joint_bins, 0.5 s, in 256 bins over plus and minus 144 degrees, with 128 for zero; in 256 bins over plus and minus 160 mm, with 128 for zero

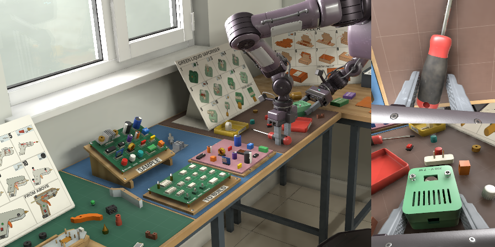R joints 61 45 -121 84 13 26 -124, 454 -67 758, 20 87 -45, 97 -23 -1, 66. L joints 78 56 -123 119 -53 -26 -31, 304 224 754, 0 0 -100, 4 -100 0, 39. Torso joints 743. Base. Camera -827 1508 1478, 75 -56 -36, -62 -78 -6

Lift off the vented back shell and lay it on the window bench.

128 128 128 128 128 128 128 129 133 131 131 134 120 131 135 181 128 128 128 128
